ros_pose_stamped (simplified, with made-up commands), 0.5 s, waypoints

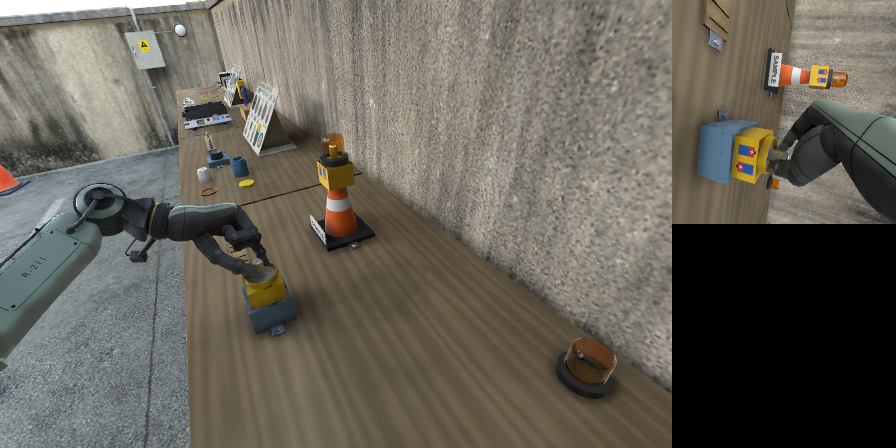R 483 244 130, 59 -56 -58, 71 71 4, 5, tips 19 38 148, 21 70 150, 8 54 76, -13 52 67. Base. Camera 559 -261 503, 14 84 -53, 97 -22 -9
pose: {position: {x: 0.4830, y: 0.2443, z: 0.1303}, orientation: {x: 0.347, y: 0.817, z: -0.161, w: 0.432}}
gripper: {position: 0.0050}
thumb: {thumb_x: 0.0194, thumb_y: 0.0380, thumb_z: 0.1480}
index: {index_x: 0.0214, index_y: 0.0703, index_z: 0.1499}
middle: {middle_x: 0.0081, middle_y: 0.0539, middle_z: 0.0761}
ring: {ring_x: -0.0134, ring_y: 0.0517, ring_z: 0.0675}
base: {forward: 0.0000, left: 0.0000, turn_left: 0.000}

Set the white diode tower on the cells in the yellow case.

pose: {position: {x: 0.4830, y: 0.2443, z: 0.1443}, orientation: {x: 0.347, y: 0.817, z: -0.162, w: 0.432}}
gripper: {position: 0.0125}
thumb: {thumb_x: 0.0195, thumb_y: 0.0315, thumb_z: 0.1481}
index: {index_x: 0.0203, index_y: 0.0780, index_z: 0.1501}
middle: {middle_x: 0.0080, middle_y: 0.0534, middle_z: 0.0775}
ring: {ring_x: -0.0134, ring_y: 0.0502, ring_z: 0.0690}
